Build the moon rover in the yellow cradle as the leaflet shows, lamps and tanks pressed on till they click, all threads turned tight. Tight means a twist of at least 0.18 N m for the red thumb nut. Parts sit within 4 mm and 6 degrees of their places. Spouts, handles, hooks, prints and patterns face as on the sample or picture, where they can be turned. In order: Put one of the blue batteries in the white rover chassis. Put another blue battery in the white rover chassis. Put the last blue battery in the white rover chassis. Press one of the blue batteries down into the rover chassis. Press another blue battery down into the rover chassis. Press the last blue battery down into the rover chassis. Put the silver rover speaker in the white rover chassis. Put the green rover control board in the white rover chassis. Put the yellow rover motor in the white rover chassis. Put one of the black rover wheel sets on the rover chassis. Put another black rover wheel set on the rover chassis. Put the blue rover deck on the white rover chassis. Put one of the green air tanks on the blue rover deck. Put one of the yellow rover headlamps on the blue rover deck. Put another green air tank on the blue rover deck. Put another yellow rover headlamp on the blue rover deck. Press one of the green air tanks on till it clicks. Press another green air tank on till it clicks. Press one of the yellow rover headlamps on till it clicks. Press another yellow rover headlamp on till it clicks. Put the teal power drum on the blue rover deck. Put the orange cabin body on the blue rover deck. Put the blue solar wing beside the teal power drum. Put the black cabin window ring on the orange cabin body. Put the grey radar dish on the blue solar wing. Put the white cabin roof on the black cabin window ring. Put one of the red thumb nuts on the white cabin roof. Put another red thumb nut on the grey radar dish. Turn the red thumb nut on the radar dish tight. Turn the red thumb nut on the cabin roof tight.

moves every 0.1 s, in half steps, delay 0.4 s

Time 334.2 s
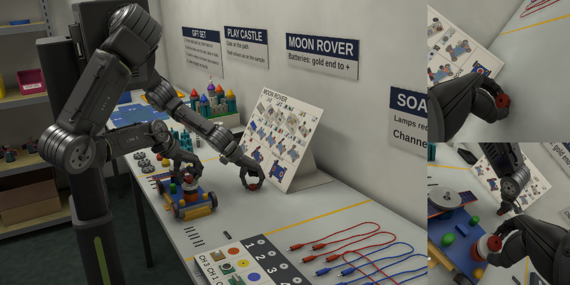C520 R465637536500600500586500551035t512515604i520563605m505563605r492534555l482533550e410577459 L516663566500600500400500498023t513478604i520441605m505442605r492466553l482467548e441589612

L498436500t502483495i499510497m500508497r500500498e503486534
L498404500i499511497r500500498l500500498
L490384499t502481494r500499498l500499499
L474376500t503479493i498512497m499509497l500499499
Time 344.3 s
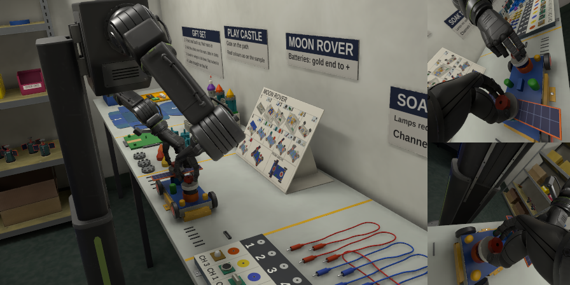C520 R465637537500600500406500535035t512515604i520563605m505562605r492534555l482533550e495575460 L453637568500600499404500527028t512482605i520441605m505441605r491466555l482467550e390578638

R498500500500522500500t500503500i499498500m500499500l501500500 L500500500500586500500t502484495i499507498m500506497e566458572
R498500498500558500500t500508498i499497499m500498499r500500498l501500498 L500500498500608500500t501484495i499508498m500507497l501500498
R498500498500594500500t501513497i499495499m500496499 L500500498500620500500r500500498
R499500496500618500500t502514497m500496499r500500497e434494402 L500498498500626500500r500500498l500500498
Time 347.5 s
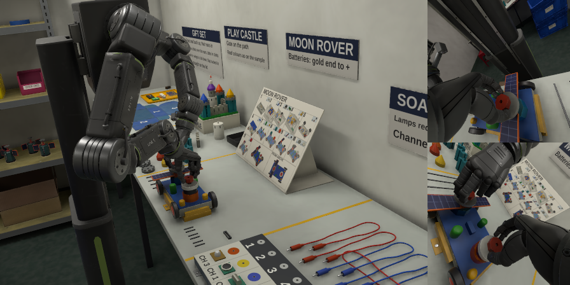C520 R465637537500600500554500584034t512516605i520563606m505563605r492535549l482534544e440580445 L453637568500600501545499589033t513483604i520438605m505438605r492464547l481465543e451553648

R501498494498372502500r500500502l501500501 L497498505500374498500r500501503
R501498496500372502500l500500501 L497500506502372498500l500500501
R501498496500370502500l500500501 L499500504502372498500r500500501
R502498498500370502500 L499500504502370498500l500500501
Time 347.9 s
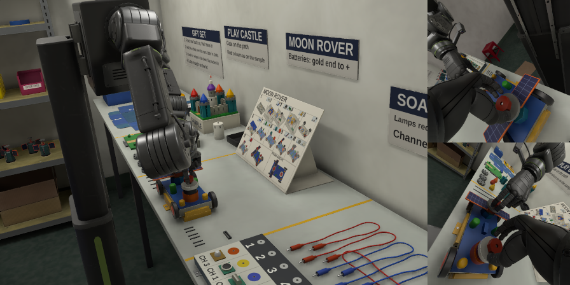C520 R465637537501600500484500599035t512515605i520563606m505563605r492534554l482533549e473575443 L453637567499600500477500597035t512486604i520438605m505437605r492466553l482467548e425563653

R502496500500376502500 L501500504502378498500e396558415
R500496502499390504500 L499498504502392498500
R498496502498408502500t500505500i499494500m500495500 L498498502502410498500t500495500i499504500m500504500
R498496502498428502500e538500571 L498498500502428498500
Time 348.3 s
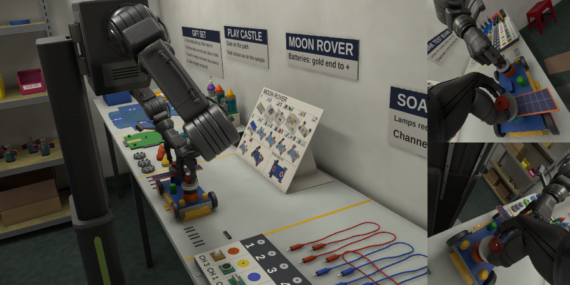C520 R465637536501600500422501563035t512515605i520563606m505563605r492534555l482533550e494572454 L453637568499600499419499558034t513485604i520438605m505437605r492466555l482467549e399574645

R498498500500448500500t500505500i500494500m500495500 L496500501502450500500i500504500m500504500
Rt500505500i500498500m500496500 L498500500504470499500t500501500i500504500m500504500
R500500498500502500500t500506499i500496499m500497499 L498500498502502500500t500498500i500501500m500501500
R498500500500536500500t501513497i499492498m500495498r500500498l500500498 L498500498502540500500t501492498i499502499m500502499r500500499l500500499
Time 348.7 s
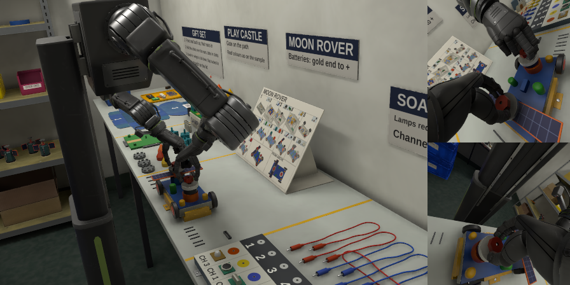C520 R465637537500600500401500511028t512518605i520559606m505560605r492534555l482533550e502573468 L453637568500600499400500507029t513482604i520440605m505440605r492466555l482467550e388581633

R498500500500568500500t501518495i499489497m500492497 L498500498500578500500t501487497i499504499m500504498r500500497l501500498e547462576
R498500500500594500500t502517495r500500497l501500498 L498500498500608500500t501488497i499505499m500505498
R498498500500612500500t503519495i498489497m499490497l501501498 L498500500500628500500t500488497i500506499m500506498l501500498
R500498498500622500500r500500498 L498498500500638500500t500486496m500506498r500500498l500500498e622428596
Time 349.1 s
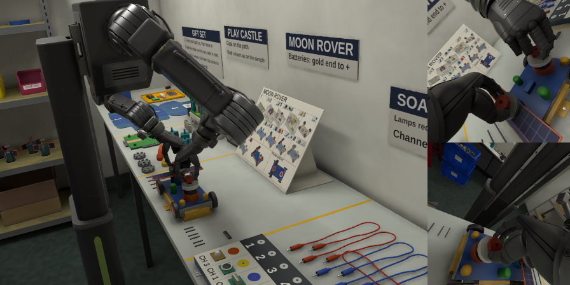C520 R465637537500600500400500507025t512520605i520558606m505559605r492534555l482533549e504572469 L453637568500600500400500502026t513481604i520441605m505441605r492466555l482467550e387582631

R500498498502624500500m500492497r500500498l500500498 L500498500498642500500t500485496m500507498r500500498l500500498
R500498498502624500500e400508417 L500498500498642500500t500483496i499506499m500508498r500500498l500500498
R498498498504624499500r500500498l500500498 L502498500498640500500i499505499r500500498l500500498
R497498496504626499500t503518495m500494498r500500498 L502498502498640500500m500506498r500500498
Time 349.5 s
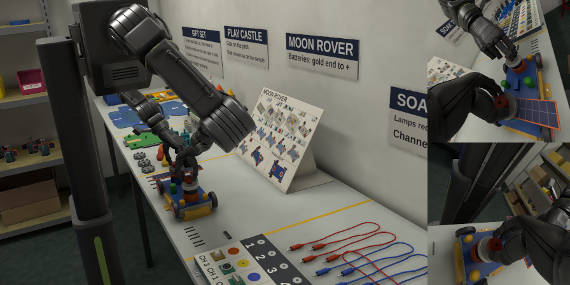C520 R465637537501600499421501561023t512520605i520557605m505557605r492534552l483534547e496571456 L452637568500600501423499564023t513479604i520444605m505442604r492466552l483467547e401573646

R497498496504626499500t503517495i499491498r500500498l500501498 L503498506500640500500t500481495r500499498l500499498e702420472
R498498498502626498500t504516496i499492498m499495499r499501498 L505498505502642500500e673440450
R498498498502626498500t505515496i499493498 L505498503500634502500
R498498498500628498500m500495498l500501499 L502498500498620502500t497483495r499499499l500499499
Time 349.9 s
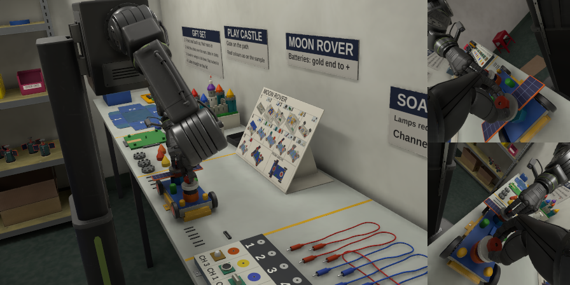C520 R465637537500600499480501598024t511520605i520556605m506556605r492534550l482534545e478574444 L452637567501600500494500600023t514481605i520446604m505444604r492466549l482467545e431561653

R497498496500622498500t505513497r500501499 L500498498498590502500
R497498496498608498500i499494498m500496498 L500498498498554502500
R497498496498580498500t506515496i498493498m500495498r500501499
R497498496498548498500t506517496i498492498m500494498r500501500
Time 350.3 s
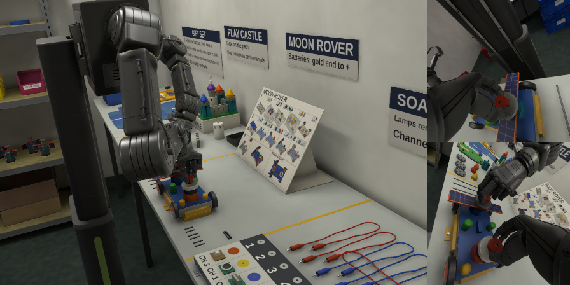C520 R465637537499600501548500587024t511520604i520556606m505557605r491534548l482535543e448580443 L453637568501600501564499577022t515478604i520444605m505443604r492465548l482466543e455553645

Rt505519495i498490498m500493498 L499498496500504500500
R498498498500508498500i499489497
Rm500492497
Rt503512497i499491497m500495498 Lt497485495m500508497r500499499l500499500
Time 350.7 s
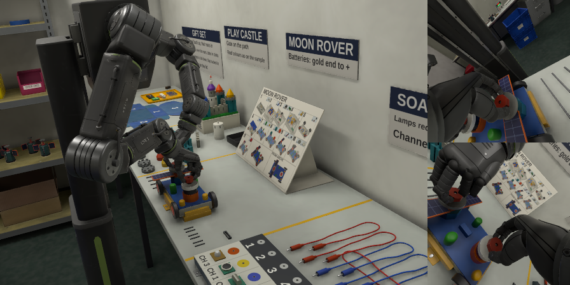C520 R465637537499600500585500553024t512520604i520557606m505557605r492535547l482535543e424581452 L453637569500600500580500560022t514478604i520443605m505442605r491465547l482465543e460553640

Rt503511498i498492498
Rt502508498i499494499m500497499 L499498496500500500500t497488497i499505499m500506499
R498498498500492500500t501503500i500498500m500499500 L499498496500492500500t499496499i500502499m500502499r500501500l500501500
R498498498500484500500t500500499i501500500m500501500 L499498496500486500500t500501500i500499500m500499500
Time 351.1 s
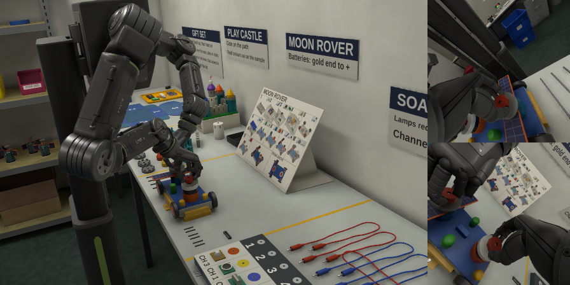C520 R465637537500600500586500550024t513520605i520557606m505557605r492536547l482535543e422581453 L453637569500600500581500559022t513478604i520443605m505442605r491464547l482465543e460553640

R498500498500478500500t500499500i500501500m500501500 L499500496500480500500t500501500i500499500m500499500
R498500498500474500500t500499500i500502500m500502500 L499500496500474500500t500502500i500498500m500498500
R498500500500454500500t500498500i500502500m500502500 L498500498500456500500t500502500i500498500m500498500
R498500500500430500500t500496500i500506500m500505500r500499501l500499501e617494452 L498500498500436500500t500503500i500496500m500497500
R498500500500402500500t500497500i499504499r500499504 L498500500500410500500t500503500m500499500
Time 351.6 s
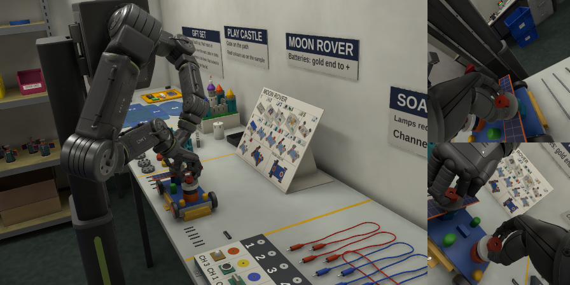C520 R465637537500600500583500556027t513519604i521559606m505559606r492536547l482535543e425581451 L453637568500600500577500564026t514480604i520442605m505440605r491465547l481466543e459553641

R498500500500380500500i499502499m500502500r500499503l500498504 L498498498500392500500r500500501l501500501
R499500496500366502500r500499506l500499503 L498498498498380500500t499502500m500499500r500501505l501501503
R501500494498360502500 L497498496498374498500t499501500r500501504l501502504
R503498492498360502500l501500504 L496498499498372498500l500501505
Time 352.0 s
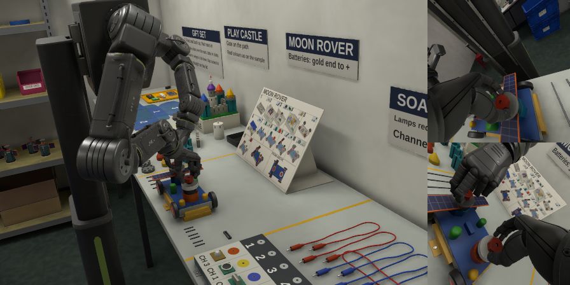C520 R465637537501600500558500581035t512516605i521564606m505563606r492535549l482534543e441580445 L453637568500600501551500586032t514483604i520438605m505438605r491465547l481466543e452554647

R503498494498360502500r500500502 L496498503500370498500r500499503
R503498495500358502500 L497500506502370498500
R503498495500360502500 L499500506502368498500l501500501
R502496498501372504500 L499500506502368498500r500500501l501500501
